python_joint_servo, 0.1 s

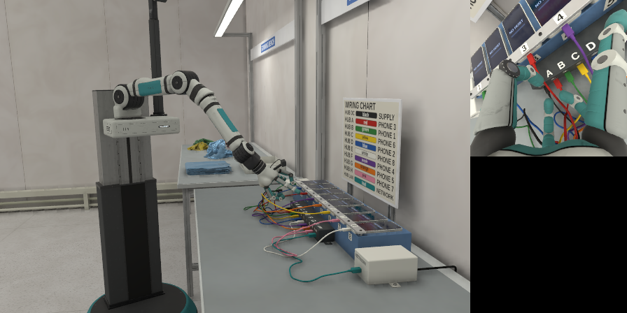R joints -27 75 65 86 27 64, 698 461 948, 27 65 -71, -28 -65 -71, 36, tips 0 -26 133, 109 -35 132, 16 21 132, -15 21 133, -113 -36 129. Torso joints 893. Base. Camera 1995 -510 1366, -86 48 -16, 49 87 -3
arm.servo_j([-0.479, 1.308, 1.140, 1.502, 0.472, 1.118])
arm.gripper.move(0.036)
arm.move_thumb(0.000, -0.026, 0.133)
arm.move_index(0.109, -0.035, 0.132)
arm.move_middle(0.016, 0.021, 0.132)
arm.move_ring(-0.015, 0.021, 0.133)
arm.move_little(-0.113, -0.036, 0.129)
torso.move(0.893)
base.move(0.000, 0.000, 0.000)

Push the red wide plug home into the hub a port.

arm.servo_j([-0.482, 1.352, 1.098, 1.509, 0.470, 1.113])
arm.gripper.move(0.033)
arm.move_thumb(0.000, -0.025, 0.132)
arm.move_index(0.112, -0.036, 0.130)
arm.move_middle(0.014, 0.020, 0.132)
arm.move_ring(-0.014, 0.020, 0.132)
arm.move_little(-0.112, -0.036, 0.130)
